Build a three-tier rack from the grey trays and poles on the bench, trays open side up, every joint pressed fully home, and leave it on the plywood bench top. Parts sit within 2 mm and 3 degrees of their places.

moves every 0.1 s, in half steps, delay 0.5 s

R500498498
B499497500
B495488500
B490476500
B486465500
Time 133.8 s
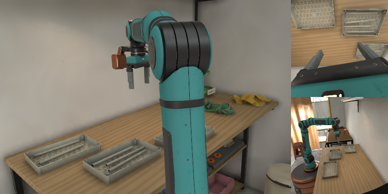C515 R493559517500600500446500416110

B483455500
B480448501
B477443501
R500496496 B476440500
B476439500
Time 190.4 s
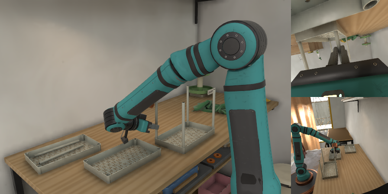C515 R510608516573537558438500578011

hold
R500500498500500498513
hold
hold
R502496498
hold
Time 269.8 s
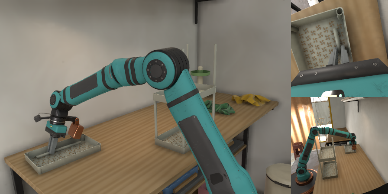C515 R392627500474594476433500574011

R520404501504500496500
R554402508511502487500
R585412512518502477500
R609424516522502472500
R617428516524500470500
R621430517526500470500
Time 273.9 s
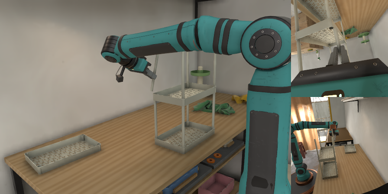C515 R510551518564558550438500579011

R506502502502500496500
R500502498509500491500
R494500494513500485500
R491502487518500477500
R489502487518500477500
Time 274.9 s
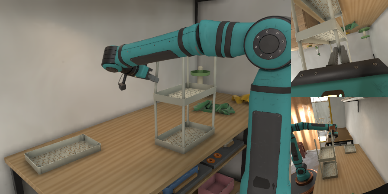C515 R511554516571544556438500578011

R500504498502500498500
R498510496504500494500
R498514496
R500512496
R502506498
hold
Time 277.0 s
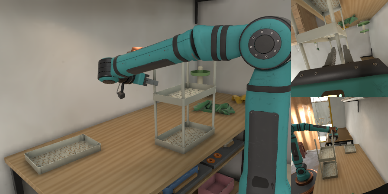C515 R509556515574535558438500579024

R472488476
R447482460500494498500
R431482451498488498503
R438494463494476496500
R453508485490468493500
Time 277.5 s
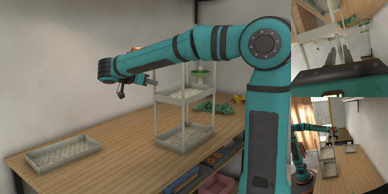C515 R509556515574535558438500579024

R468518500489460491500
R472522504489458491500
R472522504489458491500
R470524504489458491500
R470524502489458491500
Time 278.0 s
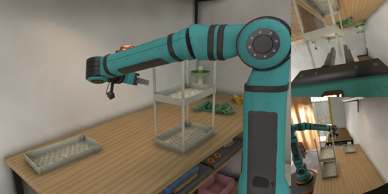C515 R497554507568535564431503572027

R470524500490458493500
R470524500490458493500
R470524502488456493500
R470522502489456491500
R470522500489456491500
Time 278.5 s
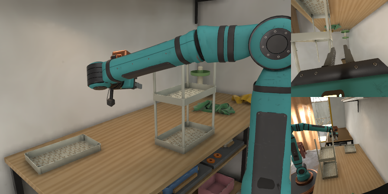C515 R489559508548537580412515545027

R470522498488458493500
R470524498488458493500
R470526498488458493500
R470524498488456493500
R470524496488456493500
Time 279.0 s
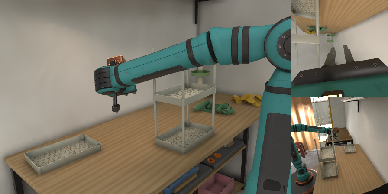C515 R482565509522542588404525512027

R470524496489458491500
R468524496489458491500
R470524494488458493500
R472522494488458493500
R472522494488458493500
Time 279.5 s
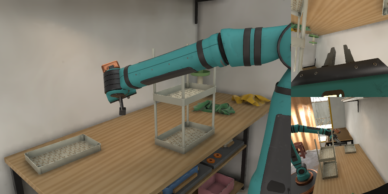C515 R475571508498548588406530482027

R470524494489458491500
R471526492489458491500
R473524492489458491500
R473524492488458493500
R474522492488458493500
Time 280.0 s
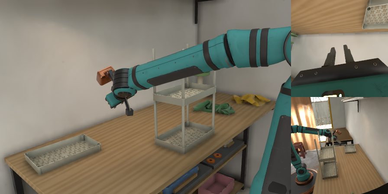C515 R467577507472558577422534447027

R473524490488458493500
R473522490489458491500
R473522490489458491500
R475522490488456493500
R475524488488456493500
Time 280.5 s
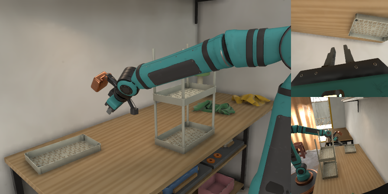C515 R460584506454567559447532422027

R475524488489458491500
R475522488489458491500
R477522488489458491500
R479522488489458491500
R479522488489458491500
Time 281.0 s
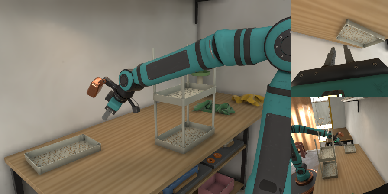C515 R454590504443574535478527406027

R479524490489458491500
R479522490489458491500
R481522489489458491500
R481522489489458491500
R481522489489460491500
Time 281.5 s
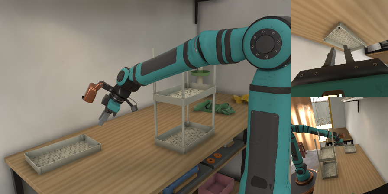C515 R448595501441580508513519403027

R483522491489460491500
R485518491489462491500
R488514493490470493500
R490510493494478496500
R494504496496488498500
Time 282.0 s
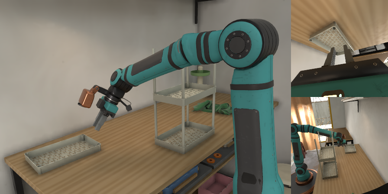C515 R443601499449584482545509411027

hold
hold
hold
hold
hold
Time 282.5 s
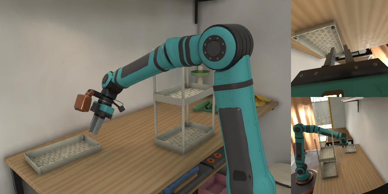C515 R440605498460585465566501425027

hold
R489506487
R476514474
R455528457
R442536444
R436546439
R440548444502500500500
R453550455
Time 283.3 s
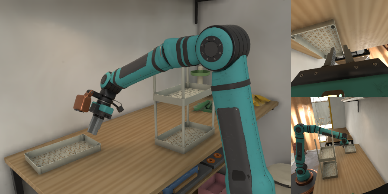C515 R438606497460585464567500426027

R464550465
R476546474
R483538483
R491522489
hold
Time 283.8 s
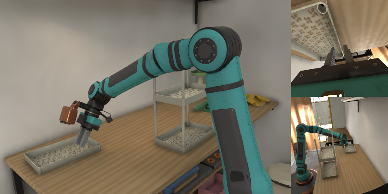C515 R425616485461585465567500426027

R500500498
hold
R500498500500500500473
hold
hold
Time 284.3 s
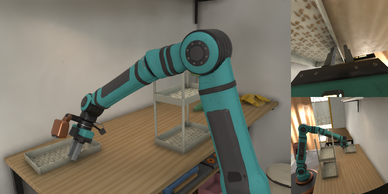C515 R420625480461585465567500426027

R502498498
hold
hold
R502478498
R502456500500502500500
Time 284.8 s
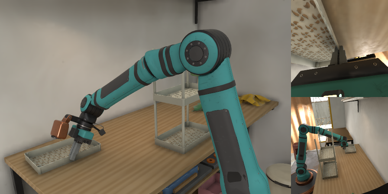C515 R420625480461585465567500426002

R502426500500508500500
R502406502500516502500
R502404502500528502500
R502418504502536502500
R504428504502540502500
R506430506502542500500
R510426507500542500500
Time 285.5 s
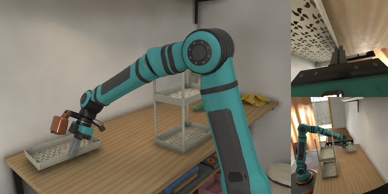C515 R420617480460585466564499423002

R511424509500542500500
R515420509502542502500
R517418509502544502500
R519414509502544502500
R521414510502542500500
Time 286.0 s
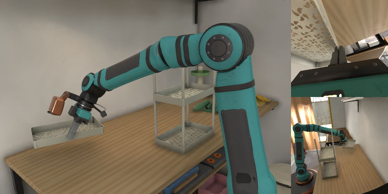C515 R421599481452585479539500408002

R525412512502542500500
R527412512500542500500
R531410514500542500500
R533410514502542500500
R537410515502542500500
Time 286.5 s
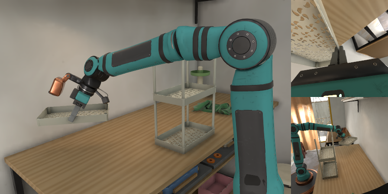C515 R424581484447585497505499400002

R539410513502544500500
R541408513502544500500
R543412513502542500500
R547412515500542500500
R549414516500542500500
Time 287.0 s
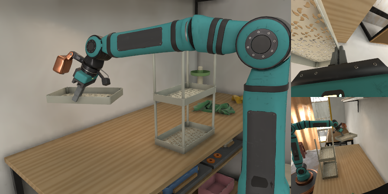C515 R431561487449585515471499404002

R551416518500542498500
R553420518502542498500
R557422518502544498500
R561424516502544500500
R563428517500542500500
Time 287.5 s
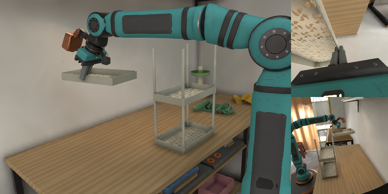C515 R441540491457585531440499420002

R565432519500542498500
R567436519500542498500
R569440519500544498500
R573446519500542498500
R575450519500542498500
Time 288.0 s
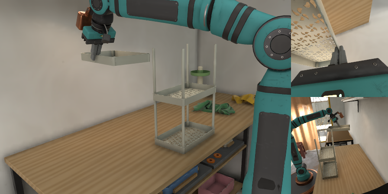C515 R452524494469585543418499443002

R577456520500542498500
R579462520500544498500
R581468520500544498500
R583476520500542498500
R587482520500542496500
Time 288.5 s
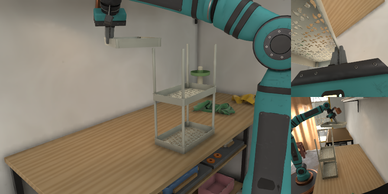C515 R469509499487585551403499477002

R589488518500542496500
R591496519500544498500
R593504519500542498500
R595514521498542498500
R597522521498542498500
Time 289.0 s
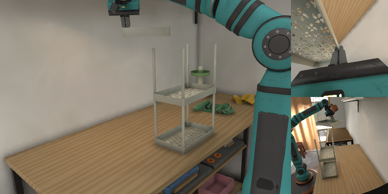C515 R487501504505585552401498512002

R595528521498542498500
R591532519498538498500
R573528515500532498500
R553522510500522498500
R530512504500512498500
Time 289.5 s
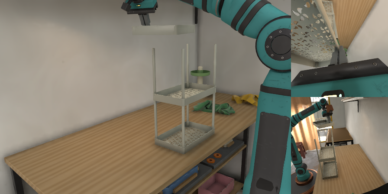C515 R508502509523585547411499545002

hold
hold
hold
R500498498498500498500
hold
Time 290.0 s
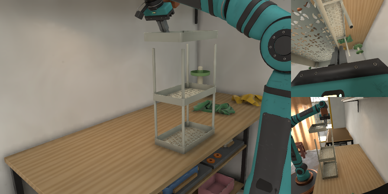C515 R525508513534585540425499566002

hold
hold
hold
hold
hold
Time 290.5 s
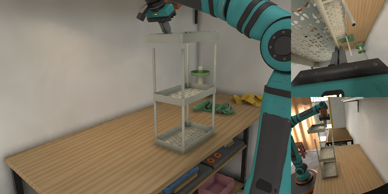C515 R526508513536585539426500567002

hold
hold
hold
R502496496
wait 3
R509492513504500504500
R518486531507500509500
R532476558513500515500
R542468579517500517500
R548462592521500520500
R546464592521500520500
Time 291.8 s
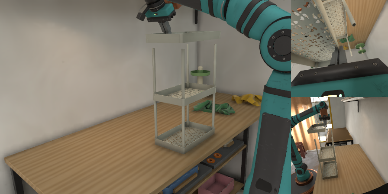C515 R526508513536585539426500567002

R527482574517500515500
R506502553509500509500
R494514530
R491516515502500500500
R494514506
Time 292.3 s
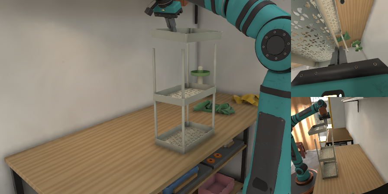C515 R533503529524584548427483566002

R494512502
R496506500
R496502500
R496498502
R494498504
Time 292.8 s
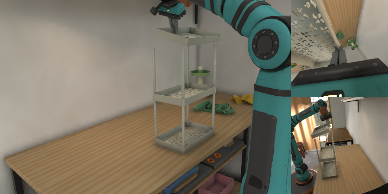C515 R534504540520582553428475565002

R496502504
R498510500496500498500
R498522500491500489500
R496530500485500485500
R496524502487500487500
